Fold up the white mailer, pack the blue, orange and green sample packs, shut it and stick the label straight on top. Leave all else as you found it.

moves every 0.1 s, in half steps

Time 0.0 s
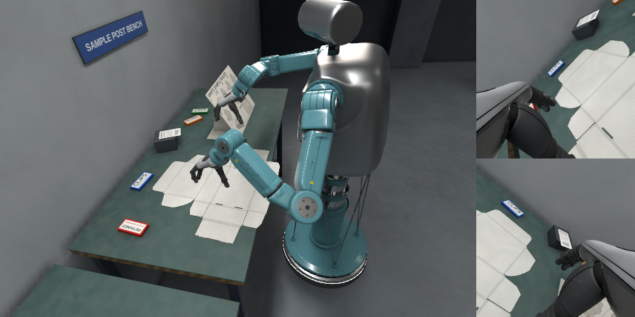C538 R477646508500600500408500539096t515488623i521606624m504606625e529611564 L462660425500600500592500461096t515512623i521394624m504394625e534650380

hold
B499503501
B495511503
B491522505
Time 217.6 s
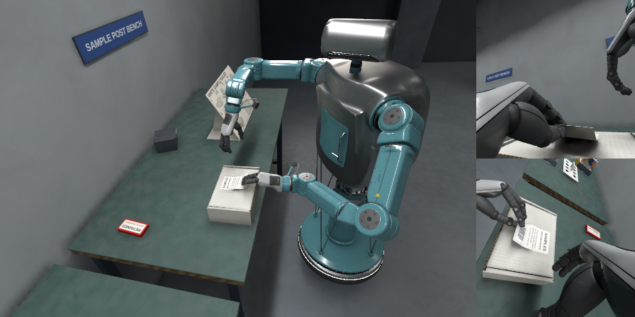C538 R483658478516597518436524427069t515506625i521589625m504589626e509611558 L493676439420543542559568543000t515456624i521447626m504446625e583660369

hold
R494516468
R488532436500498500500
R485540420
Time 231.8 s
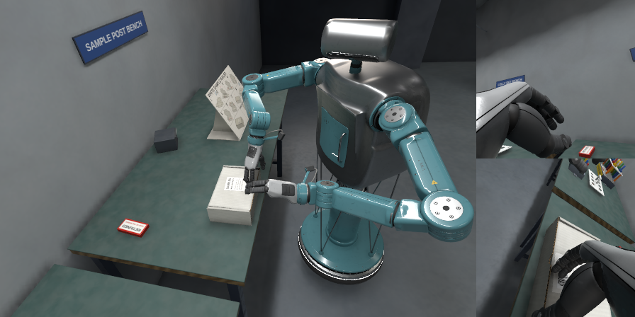C538 R504678450513597519443523421065t515506625i520585626m504586625e507621533 L499650401420544542560568543020t515471625i521436625m504436625e607631348

R492506458i501504500
R487506464i501505500
R473506479m500504501e503496479
R463506499i501507500
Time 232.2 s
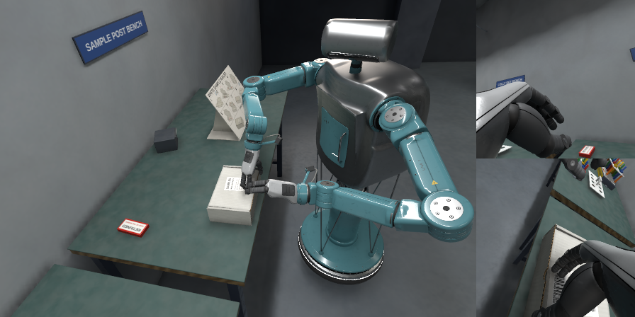C538 R500678442514597519443524421066t515506625i522586626m504587625e508621525 L499650401420543542560568543020t515471625i521436625m504436625e607631348

R467506519i500507499m500504501
R481506534m500504501
R493508544i499504499
R501508549i499500500
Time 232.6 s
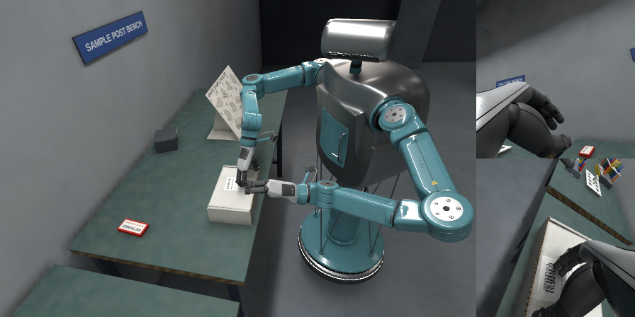C538 R496678447513597518443523421070t515506625i522592625m505590625e507621531 L499650401420543542560568543020t515471625i521436625m504436625e607631348

R507508552i499497501
R506508551
R503508535m499499501
Ri500499500m499498501
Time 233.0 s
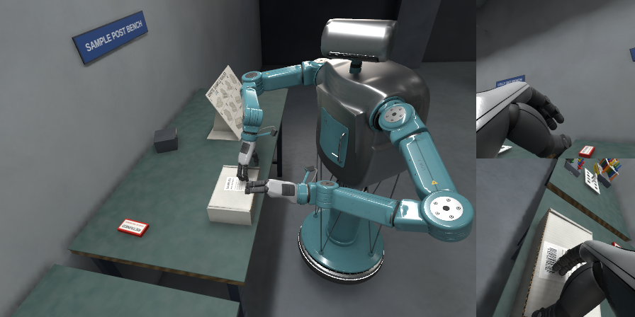C538 R497678456513598518443522421070t515506625i521589626m505592625e507621539 L499650401420543542560568543020t515471625i521436625m504436625e607631348

hold
Rm499497501
R500506508m499496501
R501488511
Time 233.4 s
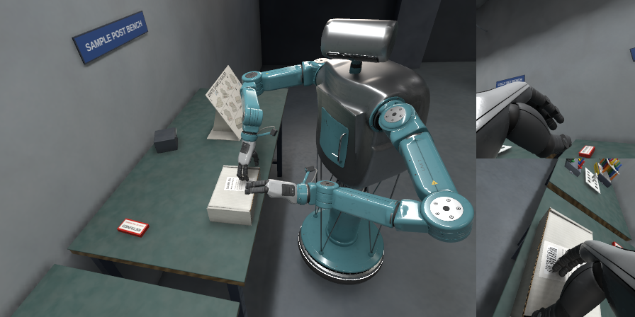C538 R498678456513597519443523421068t515506625i521589626m504589626e507621540 L498650401420544542560568543020t515471625i521436625m504436625e607631348

R501466517m499497500
R499448528
R500444545501502499500m501501499e501464544
R499442561e505462558
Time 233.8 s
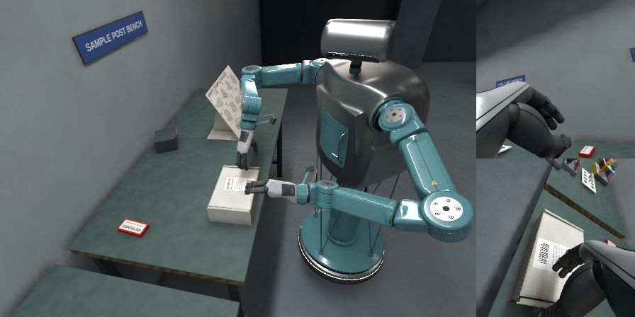C538 R498667464514597519443524422068t515506625i521589626m504588625e507616545 L498650401420543542560568543020t515471625i521436625m504436625e607631348

R500444572500504500500
R499444577
R499444577501502499500
R497444575501502499500
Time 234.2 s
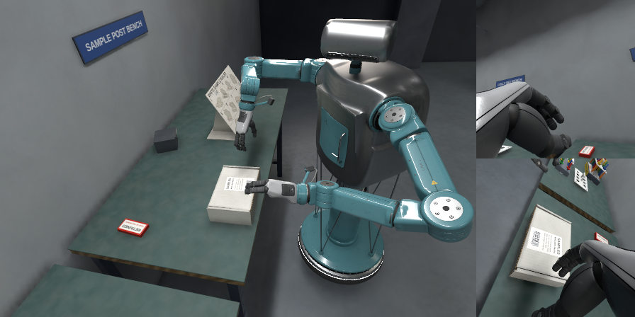C538 R497655480514597519441523423068t515506625i521589626m504588625e510610560 L498650401420543542560568543020t515471625i521436625m504436625e607631348

R497448570
R498468544501502499500
R501490517
hold
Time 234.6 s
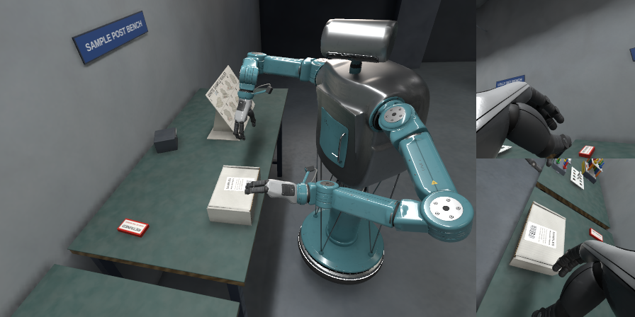C538 R497650488515597519440524424068t515506625i521589626m504588625e513608569 L498650401420544542560568543020t515471625i521436625m504436625e607631348

R499500499
hold
hold
hold
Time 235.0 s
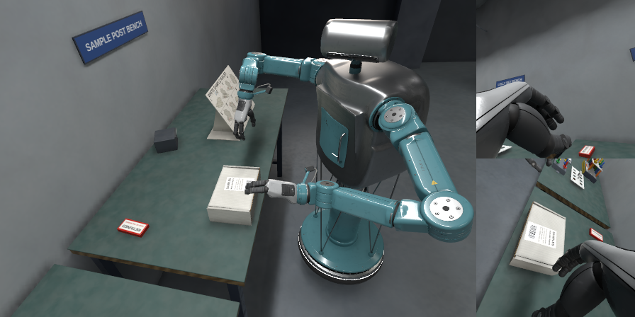C538 R497650487515597519440524424068t515506625i521589626m504588625e513608569 L498650401420544542560568543020t515471625i521436625m504436625e607631348

hold
hold
hold
hold
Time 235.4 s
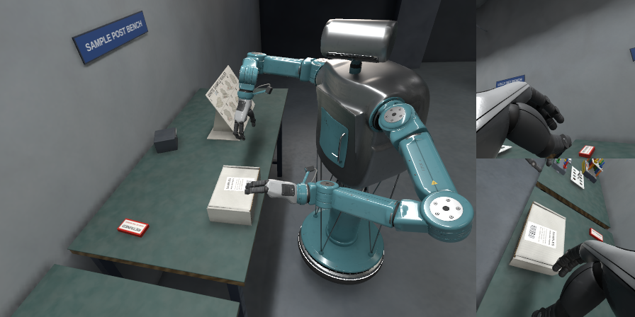C538 R497650487515597519440524424068t515506625i521589626m504588625e513608569 L498650401420544542560568543020t515471625i521436625m504436625e607631348

done
